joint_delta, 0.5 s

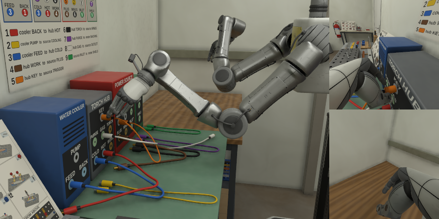R joints 57 -5 49 131 -42 -116 6, 505 -441 293, 37 21 -91, 43 -90 -3, 18, tips 15 27 134, 16 75 136, 7 47 80, -11 43 71. L joints 38 13 7 89 -28 -93 94, 743 444 208, 61 0 -79, 3 -100 3, 11, tips 15 -32 134, 17 -71 135, 6 -47 79, -11 -44 71. Torso joints 740. Base. Camera 330 1410 507, 22 -94 -27, -97 -23 0

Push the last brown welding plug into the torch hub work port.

R501501500500499499500500t500500500i500500500m500500500r500500500 L530456475494362365615501t500502500i499500500m500500501r500500501 B500500500
